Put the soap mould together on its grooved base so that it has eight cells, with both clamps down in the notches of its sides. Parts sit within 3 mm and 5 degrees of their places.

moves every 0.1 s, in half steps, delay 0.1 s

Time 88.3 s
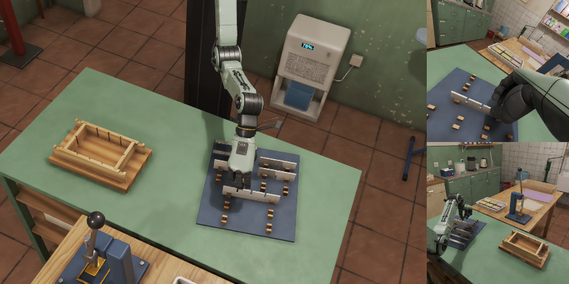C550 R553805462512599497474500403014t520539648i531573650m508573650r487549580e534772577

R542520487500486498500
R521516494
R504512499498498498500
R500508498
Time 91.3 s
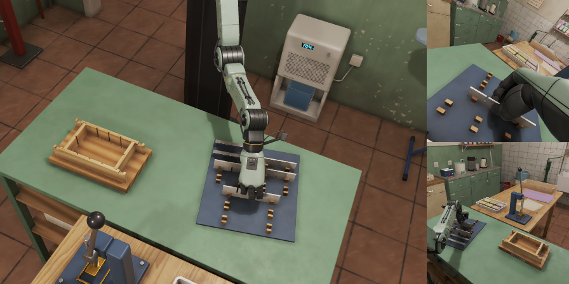C550 R561818460513599498483500401000t520546648i531565649m508565650r487549576e536771576

R500448502i499496499r500501497
R500442500
R500454500r500501497
R500472500
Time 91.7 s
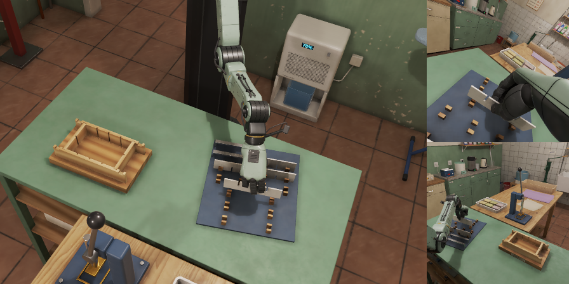C550 R561808460513599497483500401000t520546648i530565650m509564650r487550572e537770575

R500488500r500501497
hold
hold
R481496506500502498500r500501499
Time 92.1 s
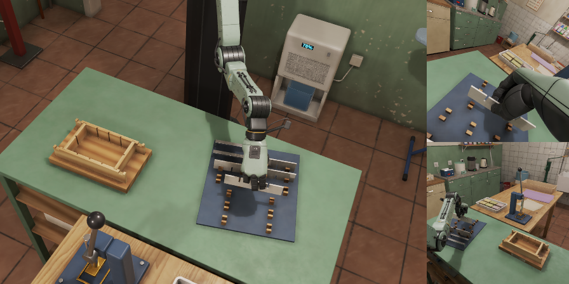C550 R561804460513599498483500401000t520546648i530565650m509564650r487551569e537769574

R458494511
R431492518500502500500
R410488523500504500500
R402484526
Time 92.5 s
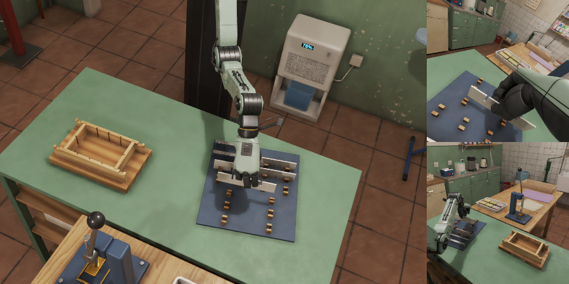C550 R553803463514599497482500402000t520546648i530565650m509564650r487551568e533772576

R398486528500504500500
R396486528500504500500
R398486528500504500500
R398484528
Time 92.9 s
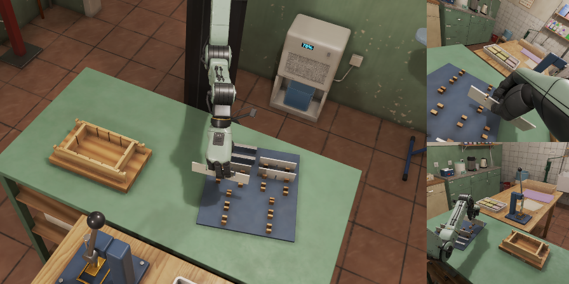C550 R530800469515599496479499402000t520546648i530565650m509564650r487552568e524775582

R396486528500504500500
R396486526500504500500
R398490528502504500500
R396492528500504500500
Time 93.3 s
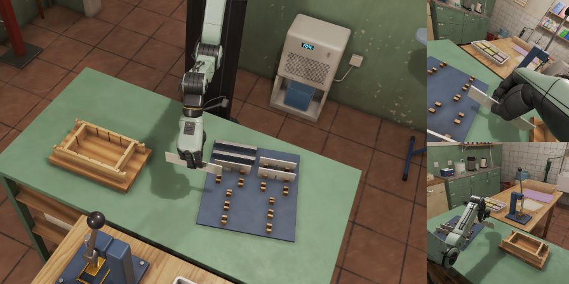C550 R508796475515599495476499403000t520546648i530565650m509564650r487552568e516777585

R396498528500504502500
R396500528500504502500
R398500528500504500500
R396500528500504500500
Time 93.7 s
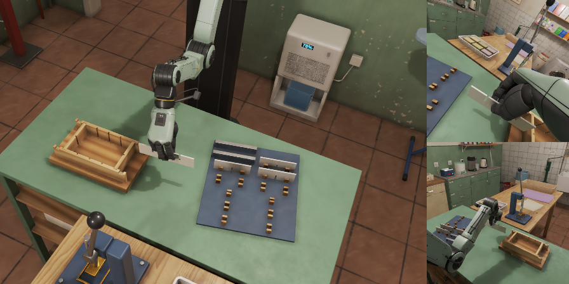C550 R484796481515599494474498404000t520546648i530565650m509564650r487552568e508777587

R396498528500504500500
R396498528500506502500
R396500528
R396500528500504500500
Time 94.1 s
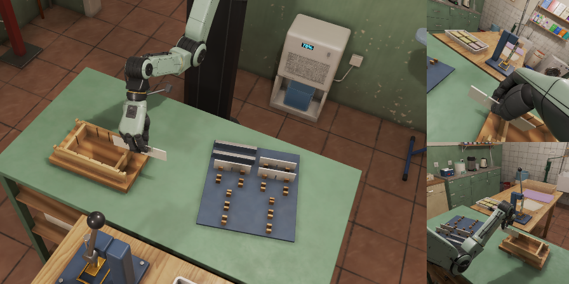C550 R461795487515599493470498405000t520546648i530565650m509564650r487552568e499775589

R396498528500504500500
R402500526500504500500
R412500524498504502500
R433504520500504502500
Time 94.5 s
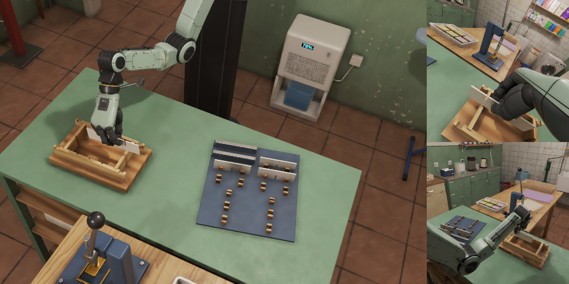C550 R439796494515599493468498405000t520546648i530565650m509564650r487552568e488771588

R456508513
R477512505
R492512501
R500508502
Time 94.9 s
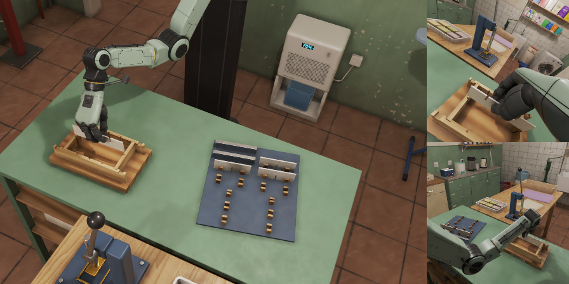C550 R428797497515599493467498406000t520546648i530565650m509564650r487552568e483769589

R502506502
hold
hold
R500500498
